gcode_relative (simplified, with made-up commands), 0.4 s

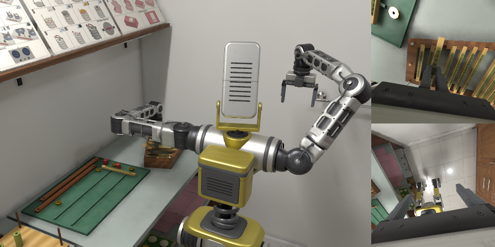R 376 -148 433, 0 0 -100, 0 -100 0, 110. L 330 524 97, 0 0 -100, 95 30 0, 11. Base. Camera -1030 -328 960, 81 41 -42, 44 -90 -1

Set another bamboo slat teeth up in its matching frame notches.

T2 G91 G1 X19.4 Y-7.6 Z-26.3 A-0.3 B-0.2 C0.3 S0.0
